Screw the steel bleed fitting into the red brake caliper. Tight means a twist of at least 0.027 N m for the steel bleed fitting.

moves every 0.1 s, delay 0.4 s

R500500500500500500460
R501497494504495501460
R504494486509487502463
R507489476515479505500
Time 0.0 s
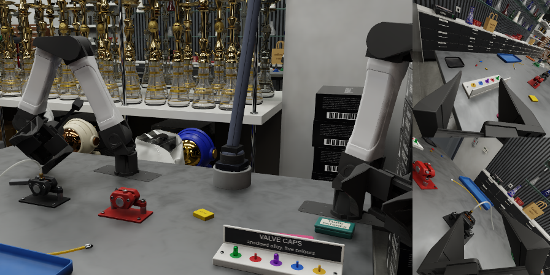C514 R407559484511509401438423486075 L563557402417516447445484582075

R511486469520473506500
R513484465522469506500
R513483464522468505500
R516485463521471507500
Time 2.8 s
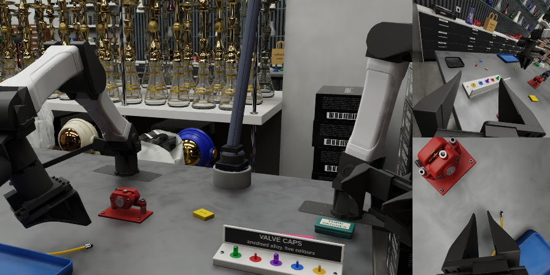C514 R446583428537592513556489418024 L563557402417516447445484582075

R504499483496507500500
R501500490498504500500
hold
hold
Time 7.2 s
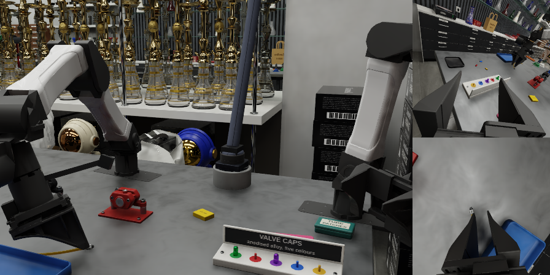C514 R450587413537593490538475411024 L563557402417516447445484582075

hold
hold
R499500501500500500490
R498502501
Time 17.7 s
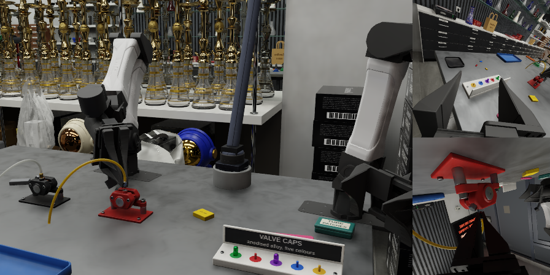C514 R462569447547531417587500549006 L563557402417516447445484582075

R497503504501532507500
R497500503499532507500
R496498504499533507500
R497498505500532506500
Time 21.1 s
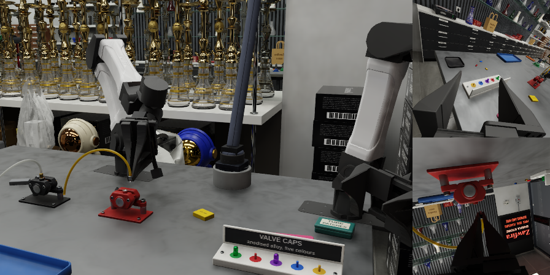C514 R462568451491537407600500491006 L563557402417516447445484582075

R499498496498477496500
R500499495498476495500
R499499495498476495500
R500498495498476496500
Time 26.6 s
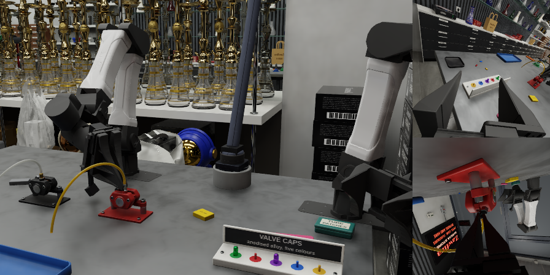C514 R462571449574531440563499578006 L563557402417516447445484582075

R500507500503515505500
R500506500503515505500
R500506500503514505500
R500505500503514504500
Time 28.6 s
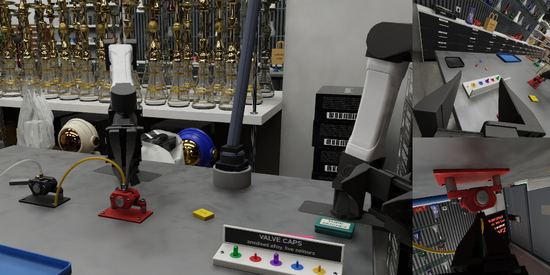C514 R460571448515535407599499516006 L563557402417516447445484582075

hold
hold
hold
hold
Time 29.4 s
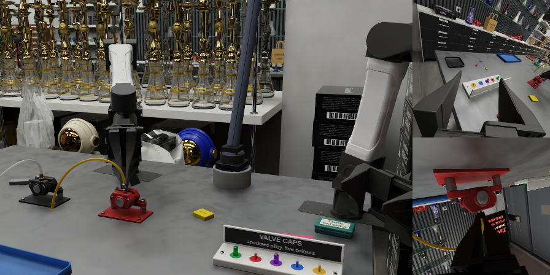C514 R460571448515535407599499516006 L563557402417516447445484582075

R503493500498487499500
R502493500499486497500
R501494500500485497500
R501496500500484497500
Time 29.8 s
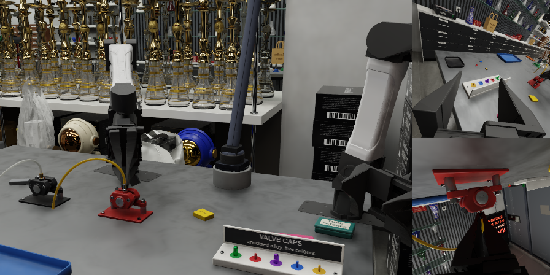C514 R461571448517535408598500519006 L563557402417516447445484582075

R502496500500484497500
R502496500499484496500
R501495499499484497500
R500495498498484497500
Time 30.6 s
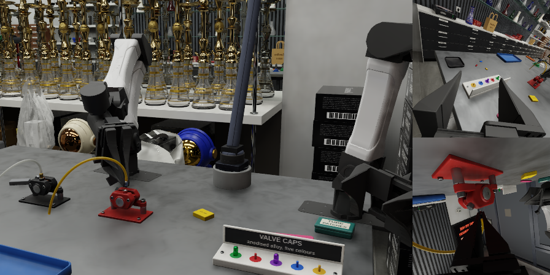C514 R462570449551536422584501555006 L563557402417516447445484582075

R500498499500496499500
R499499498500501500500
R499500497499504501500
R499501497499505501500
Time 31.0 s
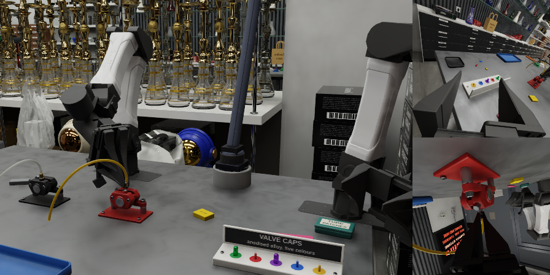C514 R462571449565538434571500571006 L563557402417516447445484582075

hold
hold
R500500501
hold
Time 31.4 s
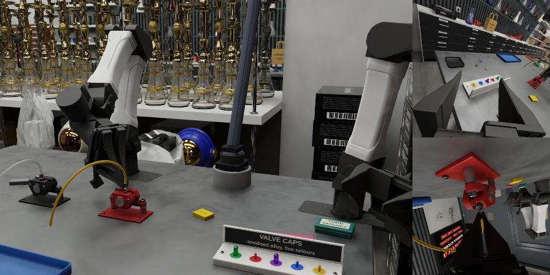C514 R462571449566537435570500571006 L563557402417516447445484582075

hold
R501501500500500501500
R500502500500502501500
R499503500500503502500
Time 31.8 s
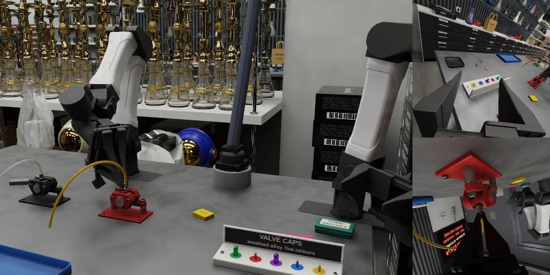C514 R462571448564537433572501569006 L563557402417516447445484582075

R499504501501504502500
R500504500501504502500
R500505499501505502500
R500506500501506502500
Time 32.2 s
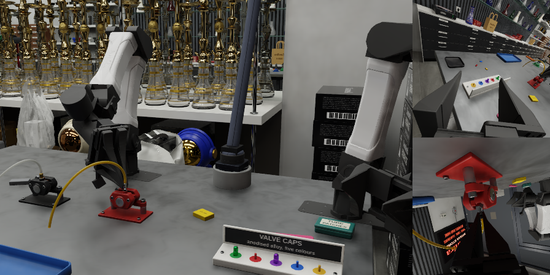C514 R462571448563537432573501568006 L563557402417516447445484582075

hold
R501505500
hold
hold
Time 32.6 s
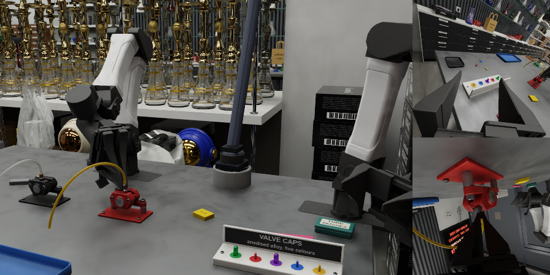C514 R461571448558538428578501563006 L563557402417516447445484582075

hold
hold
hold
hold
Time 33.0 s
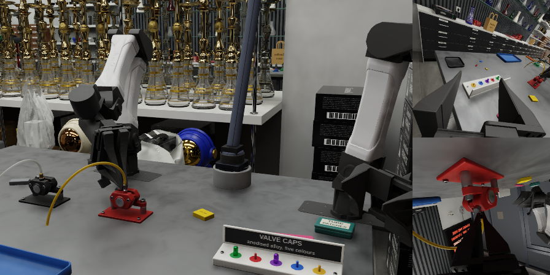C514 R461571448556538427579501561006 L563557402417516447445484582075

hold
R501506500500503502500
R501506500500506502500
R501507499500509502500
R501507499500511502500
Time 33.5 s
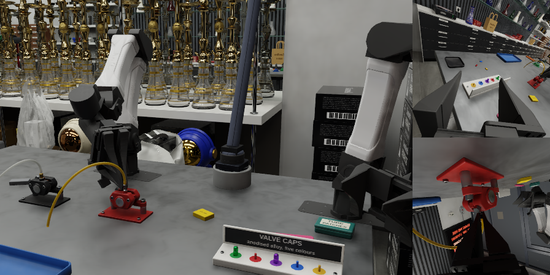C514 R461571448556538427579501561006 L563557402417516447445484582075

R501507499499512502500
R501507499499512503500
R501506499499512503500
R501506499499513503500
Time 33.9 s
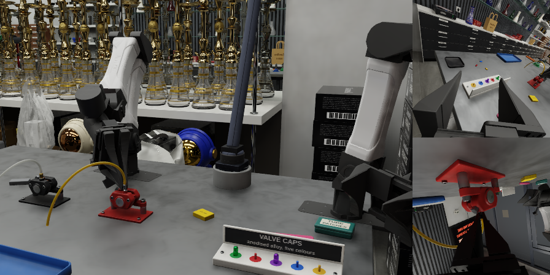C514 R461571448550536421584501554006 L563557402417516447445484582075

R501506499500512503500
R501505499501512504500
R501505499502512504500
R501504499502512503500
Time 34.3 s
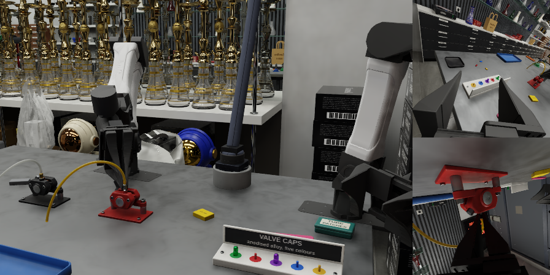C514 R461571448536533413592501538006 L563557402417516447445484582075

R501503499501512503500
R501503499502512503500
R500503499502512503500
R501502499501511502500
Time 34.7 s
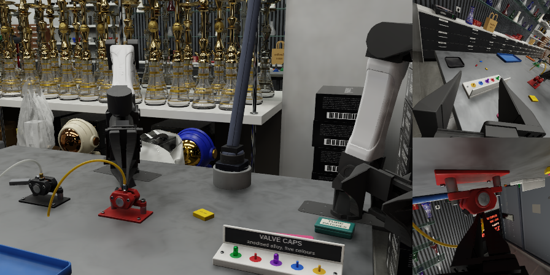C514 R461571448520532407598501521006 L563557402417516447445484582075

R501502499501511502500
R501502499501512501500
R501502500501512501500
R501502499501511501500
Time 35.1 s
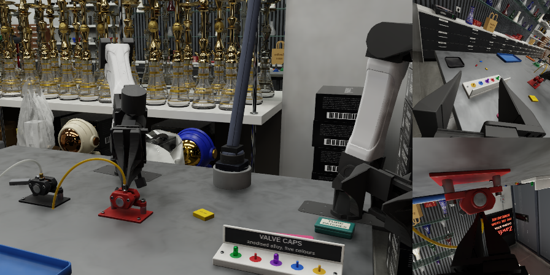C514 R460571448503533406600502504006 L563557402417516447445484582075

R501502500501509501500
R502502500501507500500
R502503500
hold
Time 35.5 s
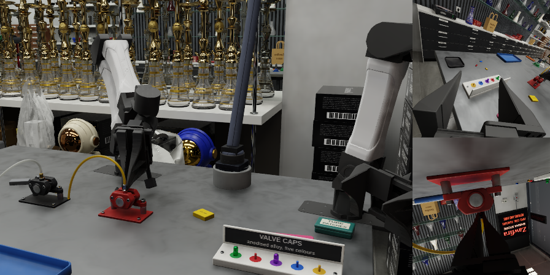C514 R460571448487533406599501487006 L563557402417516447445484582075

hold
hold
hold
hold
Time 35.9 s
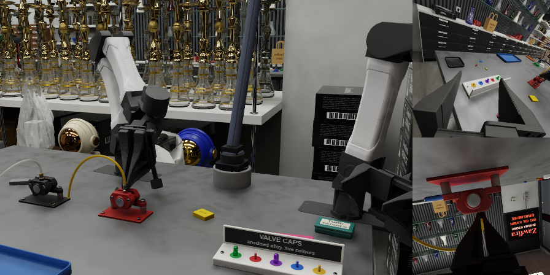C514 R460571448479533408598502478006 L563557402417516447445484582075

R502501500
R501499500
R501497500
R501496499
R501496499
R501497499
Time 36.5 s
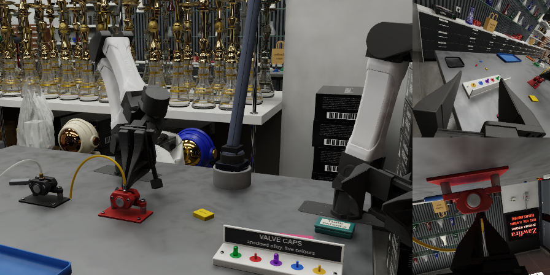C514 R460571448479533408598502478006 L563557402417516447445484582075

hold
hold
R499494499505498505500
R497490499511496510500
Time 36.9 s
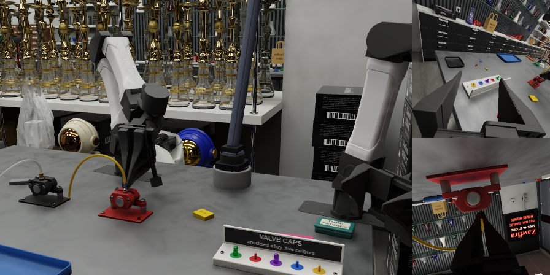C514 R460571448480534408598502479006 L563557402417516447445484582075

R495486498516493515500
R493488499520491517500
R490491498523490517500
R488494497524489516500
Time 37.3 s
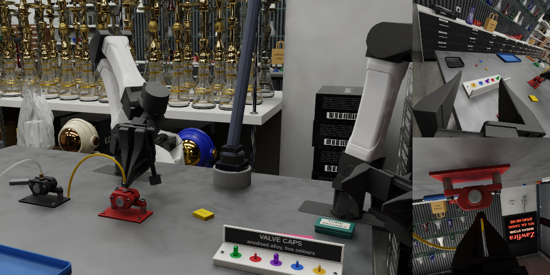C514 R460570448479538410598507481006 L563557402417516447445484582075

R487496495524488515500
R487498493523488514500
R487498491524487513500
R486500491524487513500
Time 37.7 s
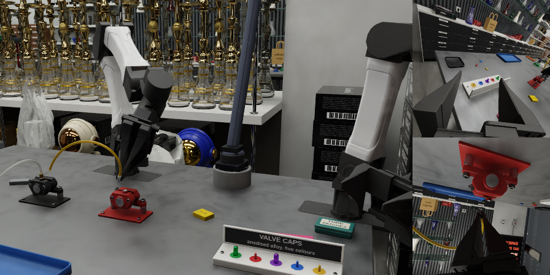C514 R457566447476555420594535496006 L563557402417516447445484582075

R486502491525486511500
R485505492525485509500
R485507491526485506500
R484509491526485505500
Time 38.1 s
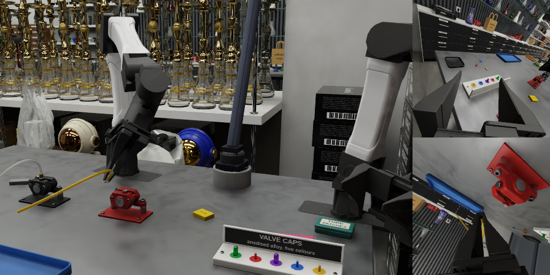C514 R451567444471573438582553524006 L563557402417516447445484582075

R484511489526484504500
R484513490526484502500
R485515490526485501500
R486517491525485500500
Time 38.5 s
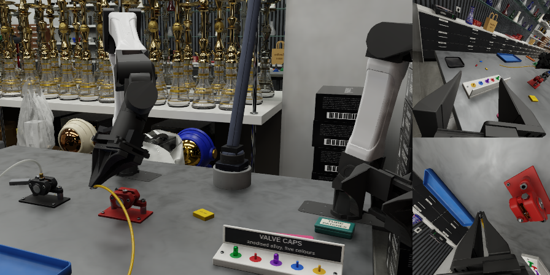C514 R445570440468586460566550556006 L563557402417516447445484582075

R488520492524485499500
R490522493523487498500
R493521494519489497500
R495517495514492497500
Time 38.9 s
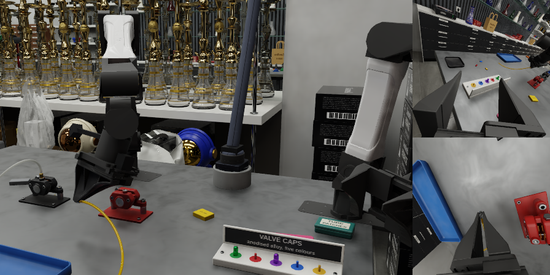C514 R438577437467593486548530582006 L563557402417516447445484582075

R498510497507496498500
R499505497
hold
hold
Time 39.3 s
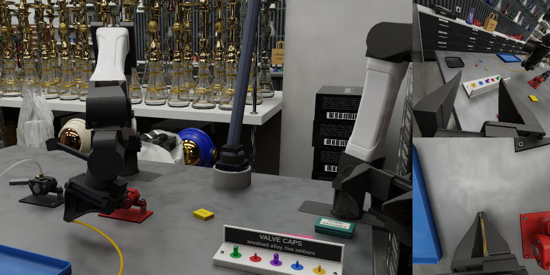C514 R434586435467594507533504594006 L563557402417516447445484582075

R501504499
R501506499
R499507500
R499506501501500499514
hold
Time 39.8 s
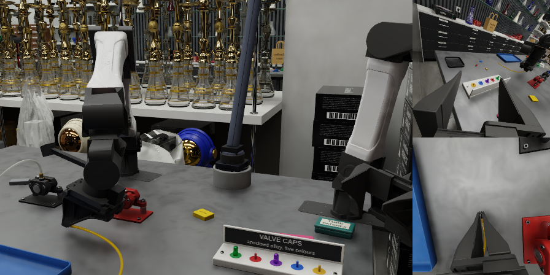C514 R434587435467594510531500595006 L563557402417516447445484582075

hold
hold
R500503500
hold
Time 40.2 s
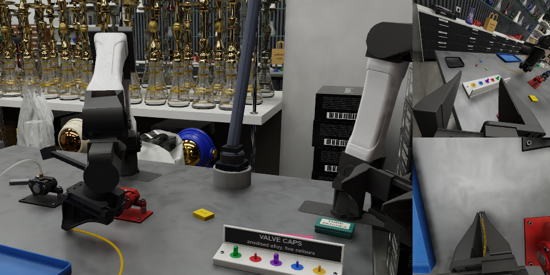C514 R434589434468594510530500595019 L563557402417516447445484582075

hold
R500502500500500500500
hold
hold
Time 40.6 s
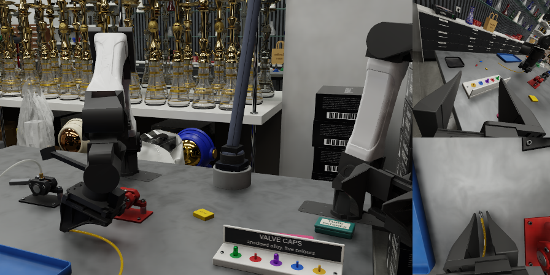C514 R434589434468594510530500595020 L563557402417516447445484582075

R499499500501500503500
R500496499502499506500
R500496498503498508500
R501499498503498509496
R501504498502499507500
R501507499501499504500
R500506499
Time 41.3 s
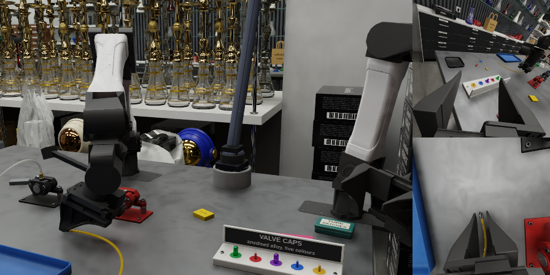C514 R434589434466593511531500595020 L563557402417516447445484582075

R500504500500500501500
R501504500500500501483
hold
hold
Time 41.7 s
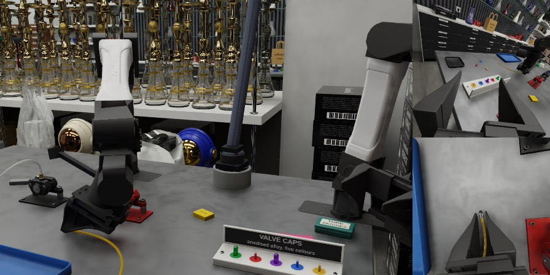C514 R434589434457589513530500596017 L563557402417516447445484582075

hold
hold
hold
R503495502499503496500
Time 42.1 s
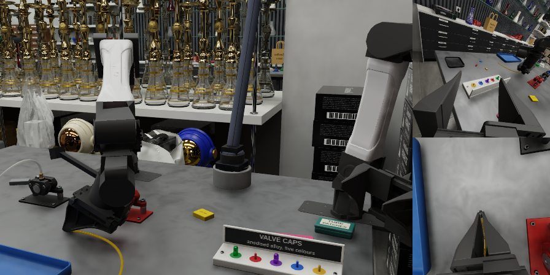C514 R434589434456589513530501596006 L563557402417516447445484582075

R506484504497506491500
R511472507493509484500
R514464508490512479500
R517463510487514475500
R519467512487514473500
R521473513487514471500
R522479513486513469500
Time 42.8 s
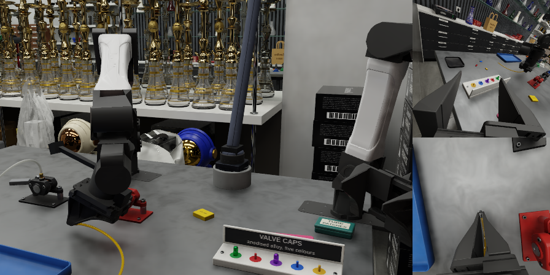C514 R437585435467594512534500594006 L563557402417516447445484582075

R523486513484512469500
R524491513483510470500
R525496512482509470500
R524499511481507469500
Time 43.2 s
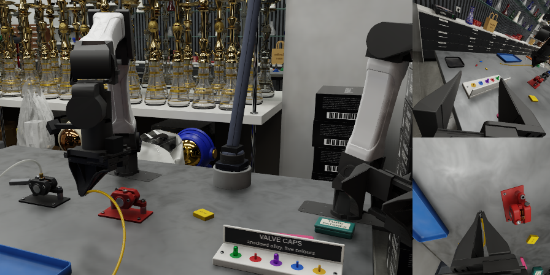C514 R444571438504600498548500588006 L563557402417516447445484582075

R523503509480506470500
R521506508480505471500
R517508507483503476500
R511508505486501482500
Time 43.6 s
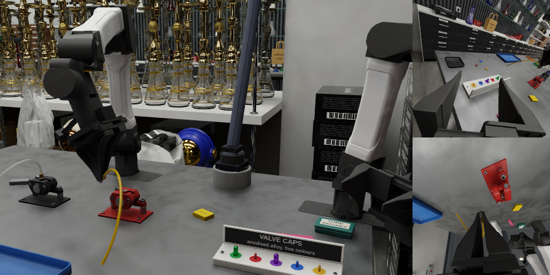C514 R453566443543586474555497583006 L563557402417516447445484582075

R506504503492500490500
hold
hold
hold
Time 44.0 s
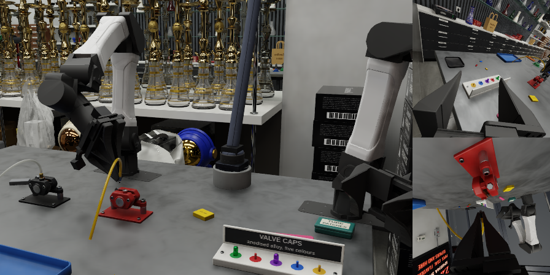C514 R460567448570556455555498583006 L563557402417516447445484582075

hold
hold
hold
hold
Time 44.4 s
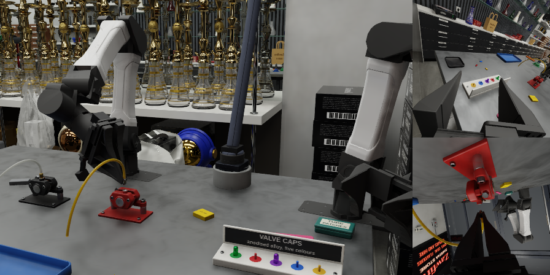C514 R462568449575547453554499584006 L563557402417516447445484582075

hold
hold
R500502500499502499500
R500505500499503499500
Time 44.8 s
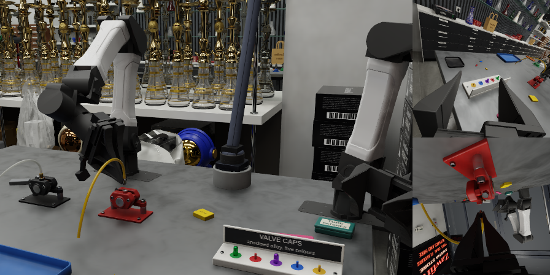C514 R462568449575547453554499584006 L563557402417516447445484582075

R501506500500503500500
R500506500500503501500
hold
R500502500500501500500
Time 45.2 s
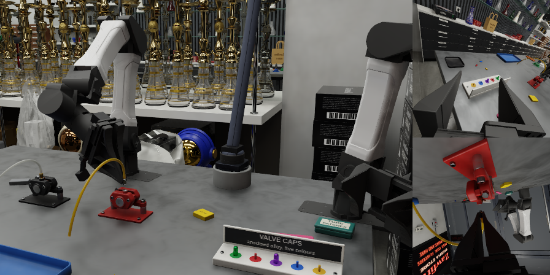C514 R462568449574547452555499584006 L563557402417516447445484582075

R501500500
hold
hold
hold
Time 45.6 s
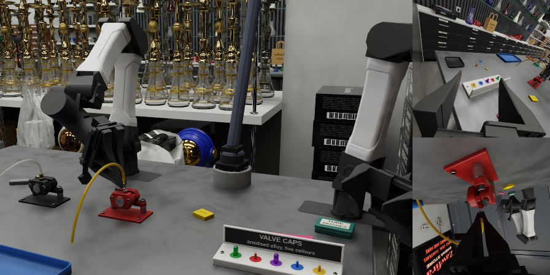C514 R461571449572546449558499581006 L563557402417516447445484582075

R501501500500502500500
R501503500499503500500
R501504500499503500500
R500504499499503500500
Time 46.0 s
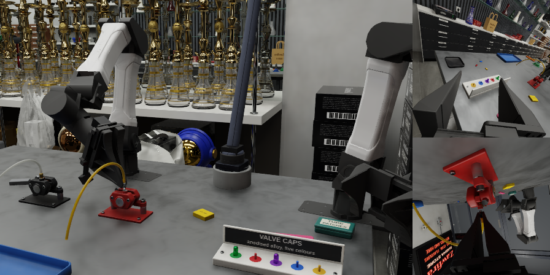C514 R462571449572546449558499581006 L563557402417516447445484582075

R500504499500503500500
R500503500500503500500
R500503500
hold
